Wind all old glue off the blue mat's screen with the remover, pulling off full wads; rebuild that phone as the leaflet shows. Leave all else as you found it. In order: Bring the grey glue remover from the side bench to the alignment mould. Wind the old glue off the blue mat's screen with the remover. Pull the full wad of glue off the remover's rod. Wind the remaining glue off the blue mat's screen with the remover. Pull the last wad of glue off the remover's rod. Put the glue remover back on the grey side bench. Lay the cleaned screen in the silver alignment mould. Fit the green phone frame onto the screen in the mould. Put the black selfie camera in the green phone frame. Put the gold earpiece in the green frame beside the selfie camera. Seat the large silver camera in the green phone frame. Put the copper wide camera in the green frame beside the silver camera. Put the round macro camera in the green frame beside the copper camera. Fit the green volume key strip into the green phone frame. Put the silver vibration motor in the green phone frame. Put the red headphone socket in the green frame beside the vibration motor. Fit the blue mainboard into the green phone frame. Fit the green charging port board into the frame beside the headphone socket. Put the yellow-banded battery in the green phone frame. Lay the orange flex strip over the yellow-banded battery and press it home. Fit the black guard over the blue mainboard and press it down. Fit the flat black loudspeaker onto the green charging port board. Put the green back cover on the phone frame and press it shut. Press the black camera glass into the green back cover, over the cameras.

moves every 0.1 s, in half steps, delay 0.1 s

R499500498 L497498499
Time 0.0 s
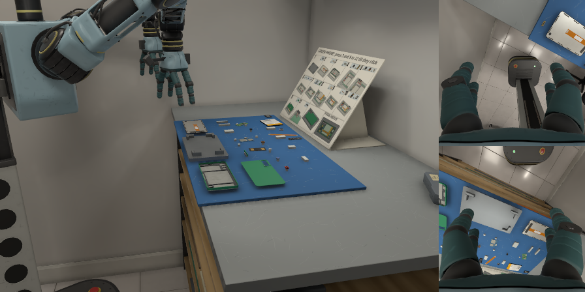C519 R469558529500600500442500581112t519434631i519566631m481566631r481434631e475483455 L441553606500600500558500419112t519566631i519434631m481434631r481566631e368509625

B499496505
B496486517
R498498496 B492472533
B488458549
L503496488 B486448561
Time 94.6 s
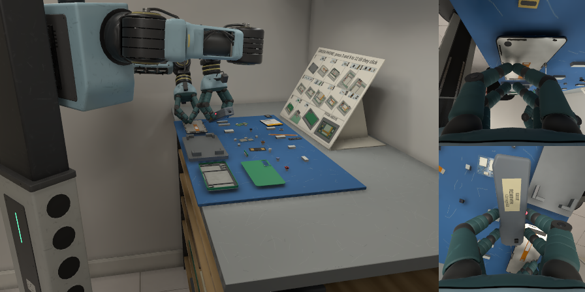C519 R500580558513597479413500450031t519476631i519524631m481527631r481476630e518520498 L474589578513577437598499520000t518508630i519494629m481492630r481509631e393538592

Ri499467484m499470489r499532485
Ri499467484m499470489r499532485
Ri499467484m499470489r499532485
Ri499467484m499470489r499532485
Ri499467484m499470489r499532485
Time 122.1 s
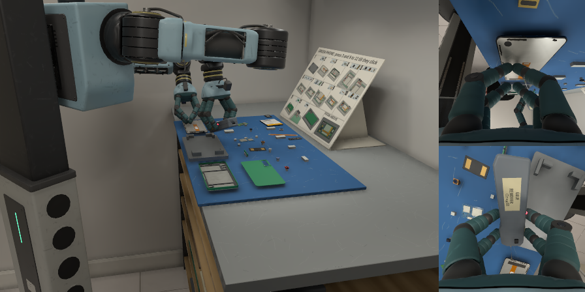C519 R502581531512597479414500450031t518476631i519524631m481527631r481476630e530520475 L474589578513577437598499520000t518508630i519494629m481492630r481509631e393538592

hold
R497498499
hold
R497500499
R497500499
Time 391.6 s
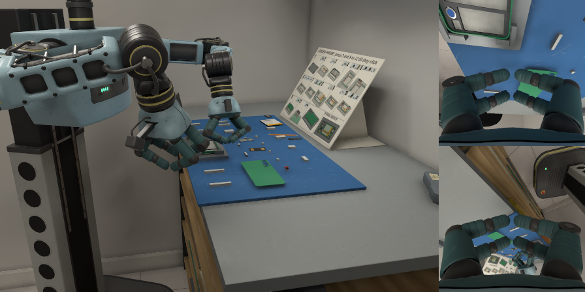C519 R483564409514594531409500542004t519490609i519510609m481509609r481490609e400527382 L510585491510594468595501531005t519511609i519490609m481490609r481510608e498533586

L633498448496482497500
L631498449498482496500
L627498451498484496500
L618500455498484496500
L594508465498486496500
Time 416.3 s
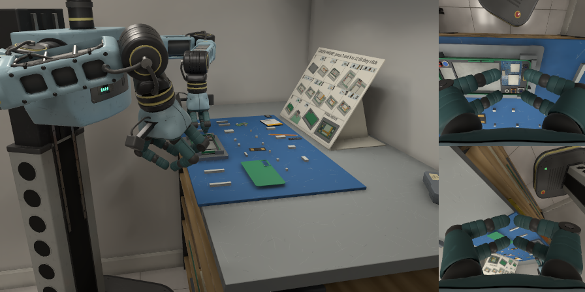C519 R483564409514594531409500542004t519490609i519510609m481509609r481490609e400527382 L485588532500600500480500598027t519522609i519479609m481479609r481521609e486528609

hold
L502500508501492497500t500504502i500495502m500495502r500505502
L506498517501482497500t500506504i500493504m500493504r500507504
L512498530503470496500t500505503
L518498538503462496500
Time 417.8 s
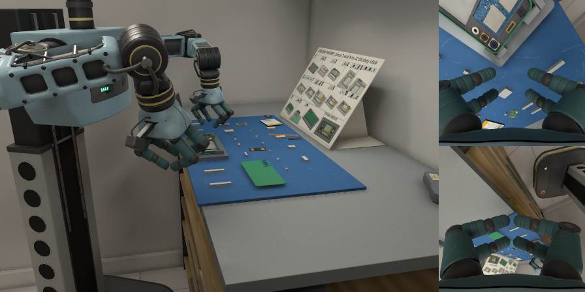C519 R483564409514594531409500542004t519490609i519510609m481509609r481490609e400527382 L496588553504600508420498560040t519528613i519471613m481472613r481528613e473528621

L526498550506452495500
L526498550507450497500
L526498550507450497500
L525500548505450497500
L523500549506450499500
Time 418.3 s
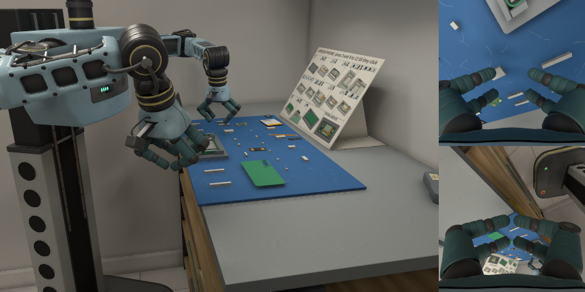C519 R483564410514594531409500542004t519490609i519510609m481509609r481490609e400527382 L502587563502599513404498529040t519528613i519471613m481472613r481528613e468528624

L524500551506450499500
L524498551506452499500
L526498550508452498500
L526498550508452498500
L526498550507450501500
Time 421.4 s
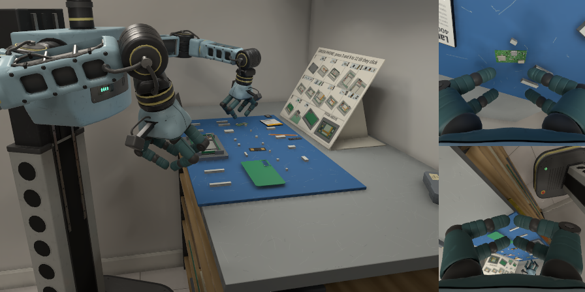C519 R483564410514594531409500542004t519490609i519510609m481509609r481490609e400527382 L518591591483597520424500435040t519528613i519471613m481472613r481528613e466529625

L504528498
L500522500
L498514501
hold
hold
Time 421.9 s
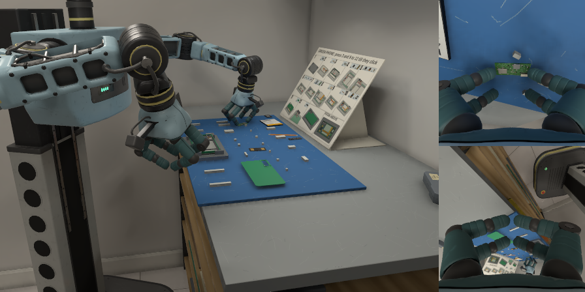C519 R483564410514594531409500542004t519490609i519510609m481509609r481490609e400527382 L519596590483597519425500434040t519528612i519472612m481472613r481528613e468530624

Lt500501500
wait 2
Lt500497497i500503497m500502497r500498497
hold
Lt500497498m500503498r500498498
Li500504498m500503498r500497498
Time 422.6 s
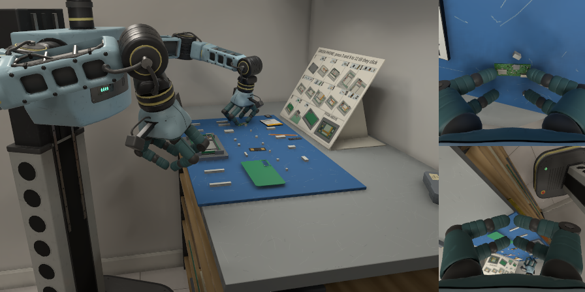C519 R483564410514594531409500542004t519490609i519510609m481509609r481490609e400527382 L519597590483597519425500434036t519526610i519474610m481474611r481527611e467530625

Lt500500501i500504499m500504499r500496499
Li500501500
Lm500505500r500495500
Li500499500m500505500r500495500
Lm500505500r500495500
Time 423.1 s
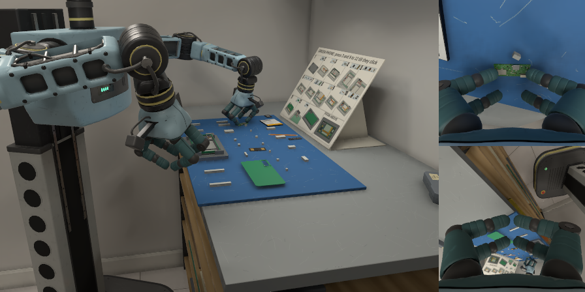C519 R483564410514594531409500542004t519490609i519510609m481509609r481490609e400527382 L519597590483597519424500434034t519525610i519475610m481479609r481521609e467530624

Lm500505500r500495500
Lm500505500r500495500
Lt500501500m500505500r500495500
Lm500505500r500495500
Lm500505500r500495500
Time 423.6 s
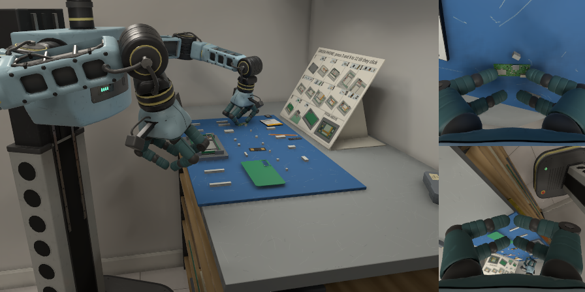C519 R483564410514594531409500542004t519490609i519510609m481509609r481490609e400527382 L519597590483597519424500434035t519525610i519474610m481486609r481514609e467530624

Lm500505500r500495500
Lm500505500r500495500
Lm500505500r500495500
Lt500499499i500501499m500501499r500499499
Lt500497498i500505498m500502497r500498497
Lm500502498r500498498
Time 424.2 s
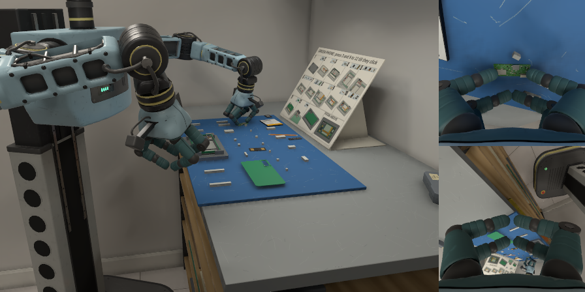C519 R483564410514594531409500542004t519490609i519510609m481509609r481490609e400527382 L519597590483597519424500434034t519525610i519475610m481493608r481507608e467530624

Li500504498
Lr500498499
hold
Li500505498m500502499
Lt500497499
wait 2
L498494501m500503498r500497498
L498486501
L498472501i500506497
L497460499
L497452499t500496498
L498452501r500497498
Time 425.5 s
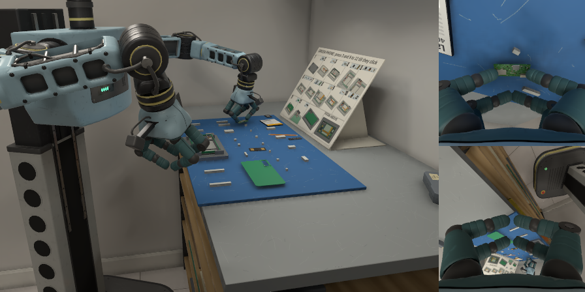C519 R483564410514594531409500542004t519490609i519510609m481509609r481490609e400527382 L519594590483597519424500435034t519525610i519475609m481494608r481506608e467529625

L498464501m500503498
Li500507497r500496497
hold
Lm500504497
hold
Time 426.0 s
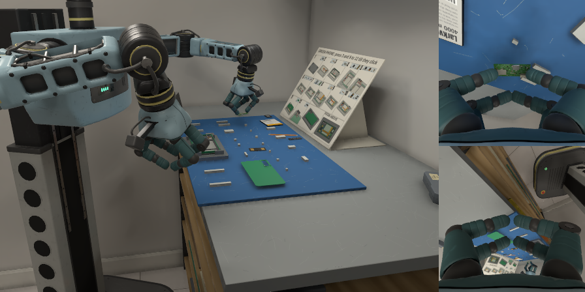C519 R483564410514594531409500542004t519490609i519510609m481509609r481490609e400527382 L519587590483597519424500434034t519525610i519475609m481494608r481506608e466528625

Lt500495498
L495498489500502500500
L488498470500506500500r500496497
L481498441500512500500i500508496
L472498413500516500500
L464498391500520500500
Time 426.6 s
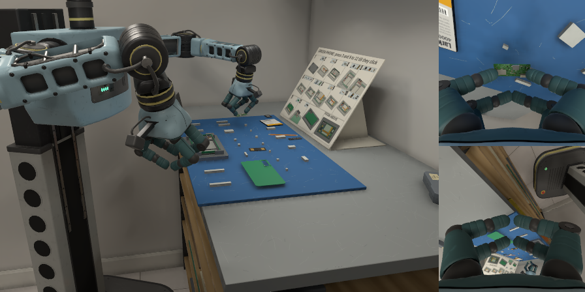C519 R483564410514594531409500542004t519490609i519510609m481509609r481490609e400527382 L517587584484597520422500438034t519525610i519475610m481494608r481506608e468529624

L460498377500522500500r500495497
L457498372498522501500
L456498368498522501500
L456498368498522501500e572506428
L456500368498524501500
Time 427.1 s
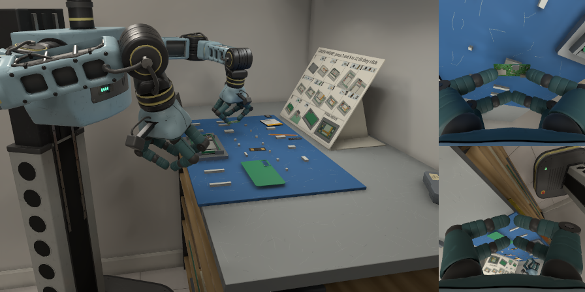C519 R483564410514594531409500542004t519490609i519510609m481509609r481490609e400527382 L509587560487597523413500450034t519525610i519475610m481494608r481506608e479531616

L456498368498524501500
L456498368498524501500
L456498368498524501500e563496390
L456498368498524501500e557484382
L457500372497522499500
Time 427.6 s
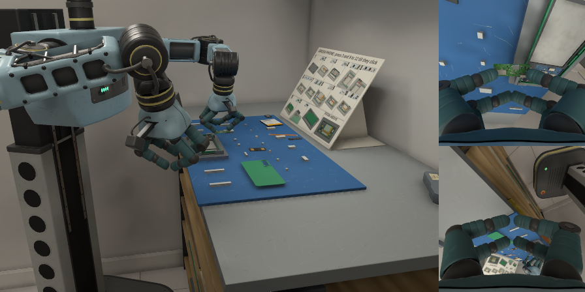C519 R483564409514594531409500542004t519490609i519510609m481509609r481490609e400527382 L500587533491596525406500466034t519525610i519475610m481494608r481506608e493532597

L458504378497522499500
L466512399497518499500
L476526430498514501500
L486528460
hold
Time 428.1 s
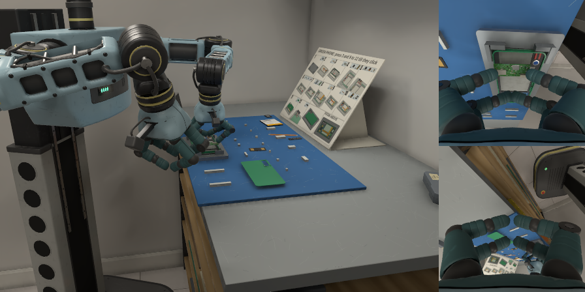C519 R483564409514594531409500542004t519490609i519510609m481509609r481490609e400527382 L493589511494596526402500478034t519525610i519475610m481494608r481506608e500531574

L498510496
hold
hold
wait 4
L498498505
hold
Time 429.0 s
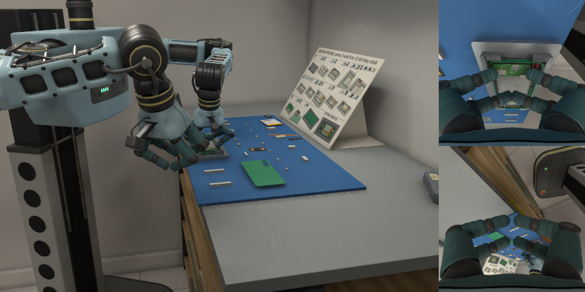C519 R483564409514594531409500542004t519490609i519510609m481509609r481490609e400527382 L493591510494597525402500479034t519525610i519475610m481494608r481506608e500533572

hold
hold
hold
L498504501
L498508501
L498508501
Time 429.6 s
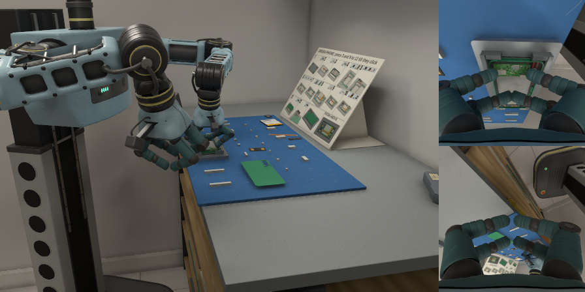C519 R483564409514594531409500542004t519490609i519510609m481509609r481490609e400527382 L493591510494597525402500479034t519525610i519475610m481494608r481506608e500533573

hold
L499502503
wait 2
Lt500497499i500504498m500502498r500498498
Lt500501500i500501500m500501500r500501500
Lt500501501i500499501m500498500r500502500
Lt500502502i500497502m500496500r500504500
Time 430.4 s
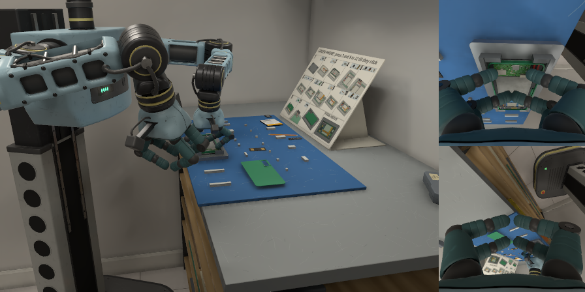C519 R483564409514594531409500542004t519490609i519510609m481509609r481490609e400527382 L493592510494597525402500479034t519525610i519475610m481494608r481506608e500533572

Lt500510508i500490508m500484500r500515500
Lt500508507i500492507m500481504r500519504
Lt500509506i500491506
Lt500511505i500489505
L497506504502500499500t500512505i500488505m500496501
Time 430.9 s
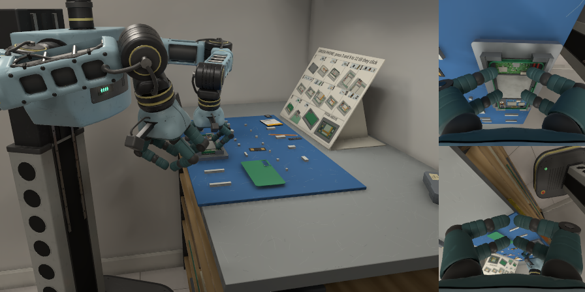C519 R483564409515594531409500542004t519490609i519510609m481509609r481490609e400527382 L493591510494597525402500479037t519527614i519474614m481477611r481524611e500533573

Lt500513504i500486505r500502500
Lt500514504i500485505
Lt500516504i500483504
L497504504t500517504i500482504
L497496504t500518503i500481504
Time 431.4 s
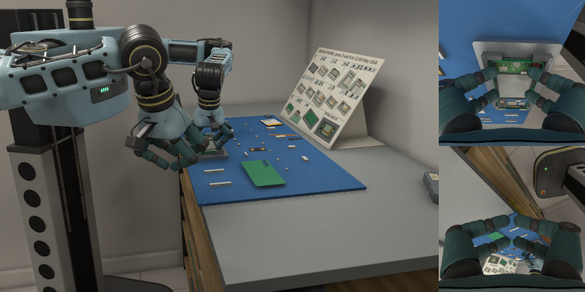C519 R483564409514594531409500542004t519490609i519510609m481509609r481490609e400527382 L493591510495597524402500479038t519528616i519473615m481473612r481528612e500532573

L495484504t500519503i500480503
L495470504t500516502i500480503e502476499
L500468504t500498496i500496498e502470499
L499476503t500493495i500506495
Lt500492494i500508494
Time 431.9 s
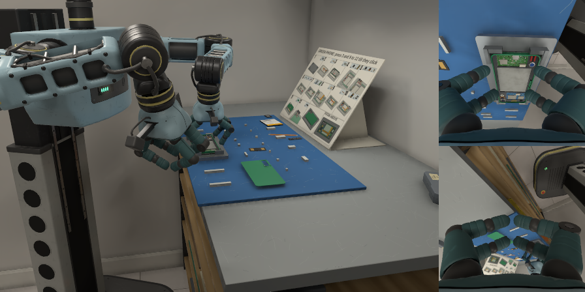C519 R483564409514594531409500542004t519490609i519510609m481509609r481490609e400527382 L493587510495597525402500479055t519535618i519464618m481473612r481528612e501530573

Lt500494495i500506495
L499498503t500498500i500503500m500503499r500497499
Lt500498498i500502498m500499500r500501500
L503498505t500505504i500495504m500493505r500506505
L511498519497498499500i500495503
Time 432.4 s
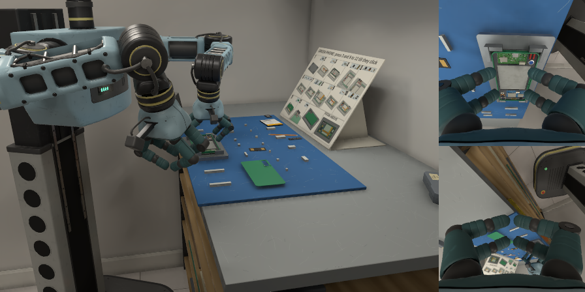C519 R483564409514594531409500542004t519490609i519510609m481509609r481490609e400527382 L493586510495597526402500479040t519528613i519472613m481473612r481527612e501528572

L523498540
L541496569493496499500
L556496591492496497500
L568494607490496498500
L572494614489496496500
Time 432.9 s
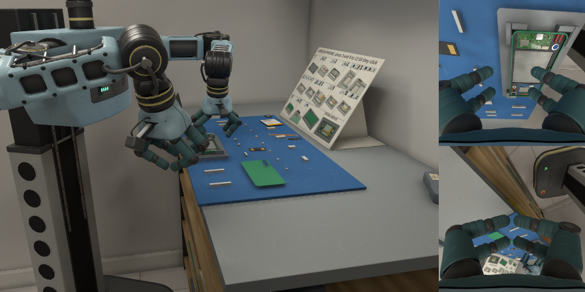C519 R483564409514594531409500542004t519490609i519510609m481509609r481490609e400527382 L500585521495598522403500477050t519533617i519467616m481467617r481533617e499528583

L573494618491496495500
L573494618491496495500
L576494619492496497500
L576494619492496497500
L574494620492496497500
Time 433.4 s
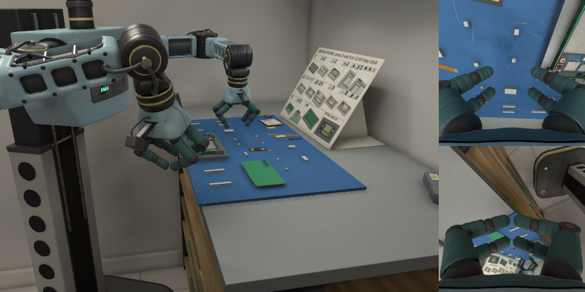C519 R483564409515594531409500542004t519490609i519510609m481509609r481490609e400527382 L516584544496599514403500474050t519533617i519467616m481467617r481533617e489527605

L574494620491496495500
L576494619491496495500
L576494619491496495500
L575494617491496495500
L575494617491496495500
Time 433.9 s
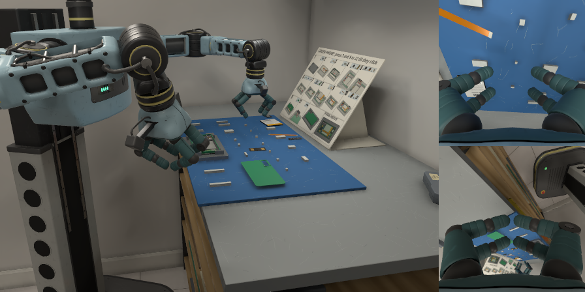C519 R483564410515594531409500542004t519490609i519510609m481509609r481490609e400527382 L532583568498600507404500472050t519533617i519467616m481467617r481533617e478527616

L571496613491496495500e490494511
L567498603491496495500
L553506583
L537514560496498497500
L520514533
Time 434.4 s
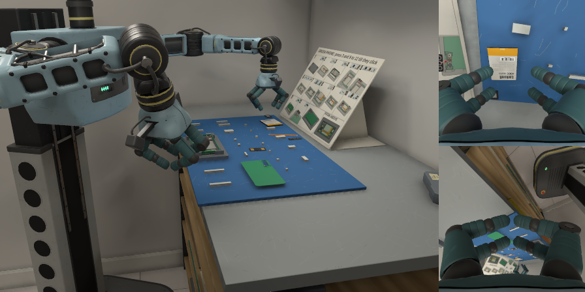C519 R483564410515594531409500542004t519490609i519510609m481509609r481490609e400526382 L546583589499600500405499469050t519533617i519467616m481467617r481533617e476527619

L509508514499500498500
hold
hold
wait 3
L499498498
L498498496
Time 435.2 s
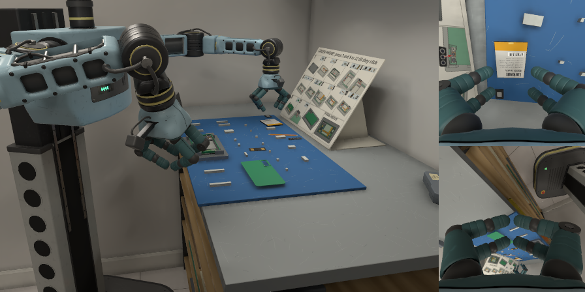C519 R483564410514594531409500542004t519490609i519510609m481509609r481490609e400526382 L548585591500600500405500469050t519533617i519467616m481467617r481533617e476527619

hold
hold
hold
L502518495
L505538491
L507554488
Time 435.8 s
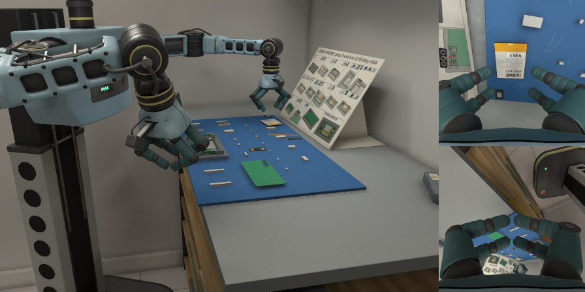C519 R483564410514594531409500542004t519490609i519510609m481509609r481490609e400526382 L548585591500600500405500469050t519533617i519467616m481467617r481533617e476527618

L507558488
L505548491
L500538496
L497522499
hold
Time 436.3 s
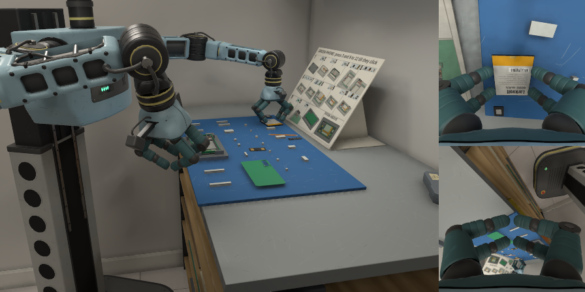C519 R483564410514594531409500542004t519490609i519510609m481509609r481490609e400526382 L550595589500600500405500469050t519533617i519467616m481467617r481533617e479530616

hold
hold
hold
L498502501t500494495i500506495r500494495
L498504501
hold
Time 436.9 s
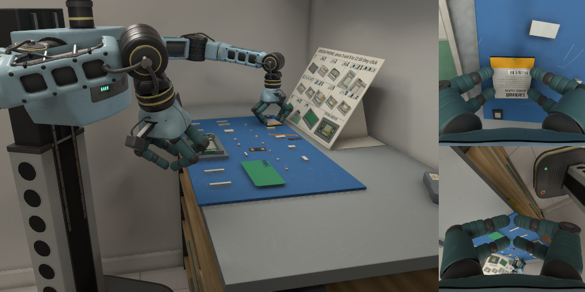C519 R483564410514594531409500542004t519490609i519510609m481509609r481490609e400526382 L549597589500600500405500469044t519530614i519470614m481466617r481530614e479531616

Lt500499500i500501500m500501500r500499500
Lt500497499i500506498m500506499r500495499
Lt500494498i500510496m500511497r500491497
L498496501t500492497i500512495m500513496r500488496
L498486501m500511497
L498472501m500508498
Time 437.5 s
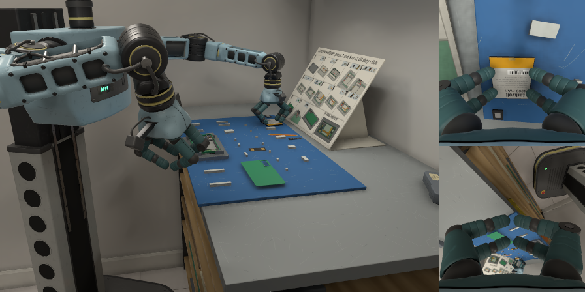C519 R483564409514594531409500542004t519490609i519510609m481509609r481490609e400526382 L549597589500600500405500469044t519530614i519470614m481470615r481530614e478531616

L498456501
L498448501
L497450499
L497464499
L497480499
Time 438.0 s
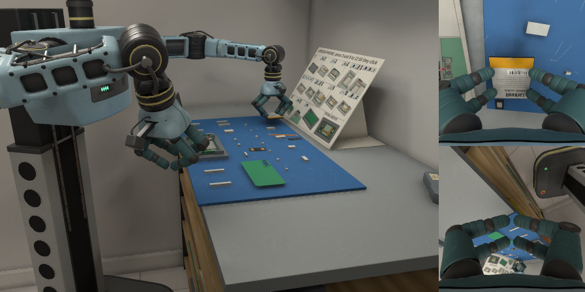C519 R483564410514594531409500542004t519490609i519510609m481509609r481490609e400526382 L549589589500600500405500469044t519529614i519469614m481469616r481529614e478529617

L498492501
hold
hold
hold
L486498484
L470498465500502500500
